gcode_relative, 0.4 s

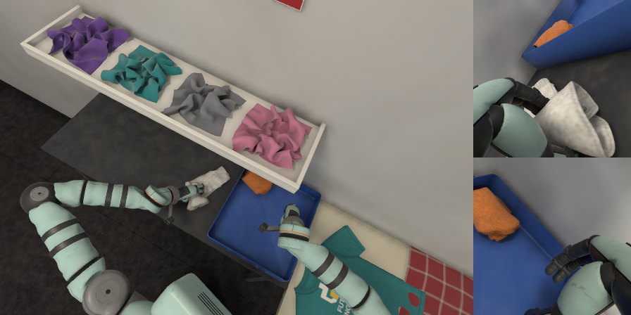R 561 -113 952, 0 0 -100, 100 0 0, 43, tips 12 11 105, 17 67 105, 3 67 105. L 516 212 820, 20 -11 -97, -85 48 -22, 43, tips 13 -15 105, 18 -68 106, 3 -73 105. Base. Camera 267 23 1776, 45 11 -89, 46 -88 12

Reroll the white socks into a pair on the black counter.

T1 G91 G1 X0.0 Y0.0 Z0.0 A0.0 B0.0 C0.0 S42.9
T2 G91 G1 X2.5 Y-1.1 Z0.6 A-0.9 B-1.6 C0.0 S20.1
T2 M100 (thumb) -0.1 -9.2 -2.0
T2 M100 (index) 0.0 9.2 -0.9
T2 M100 (middle) 0.0 9.5 -0.9
